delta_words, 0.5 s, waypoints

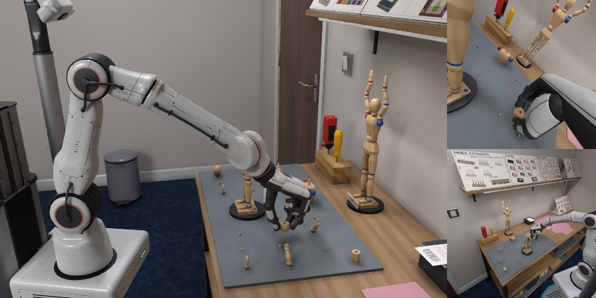R 160 638 1070, 0 100 0, 92 0 40, 24, tips 22 42 176, 33 87 178, 9 87 177, -14 59 80, -31 59 73. Camera 697, -1 35 94, 100 3 0

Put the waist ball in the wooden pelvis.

R left 1 up 19 away 2 tipaway 0 close 15t501510498i499496499m500494498r499502499l500500499
